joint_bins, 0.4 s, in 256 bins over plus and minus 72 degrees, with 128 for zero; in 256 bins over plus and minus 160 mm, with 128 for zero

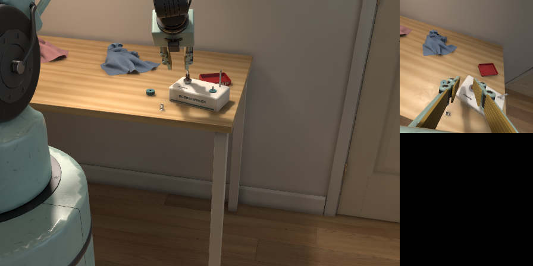R joints 5 60 98 -24 -19 -170, 1046 -42 137, 64 8 -77, 17 -98 4, 43. Torso joints 261. Camera -498 -382 768, 86 15 -49, 18 -98 3

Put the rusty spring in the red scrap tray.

135 132 132 120 105 128 62 128
